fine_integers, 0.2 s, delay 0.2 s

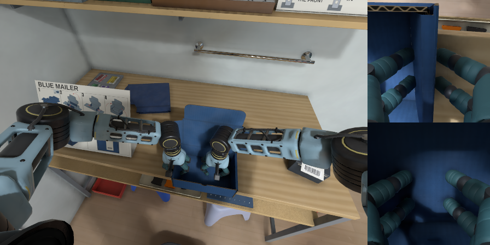R 451 -32 847, 0 0 -100, -6 100 0, 35, tips 18 -25 131, 19 26 131, -19 25 131, -19 -25 131. L 416 116 866, 1 -8 -100, -6 99 -8, 19, tips 19 14 129, 19 -21 130, -19 -21 130, -19 13 129. Base. Camera 127 18 1496, 64 16 -75, 24 -97 0
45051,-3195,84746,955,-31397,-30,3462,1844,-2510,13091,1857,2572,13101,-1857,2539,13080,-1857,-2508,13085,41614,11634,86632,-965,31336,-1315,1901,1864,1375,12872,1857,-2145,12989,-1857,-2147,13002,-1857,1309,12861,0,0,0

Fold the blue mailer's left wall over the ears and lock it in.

45049,-3307,83898,988,-31412,-50,3948,1843,-2727,13182,1857,2922,13204,-1857,2594,13092,-1857,-2593,13101,41713,12024,86724,-980,31051,-4046,0,1864,628,12549,1857,-181,12284,-1857,-96,12199,-1857,-129,12250,-6,11,5
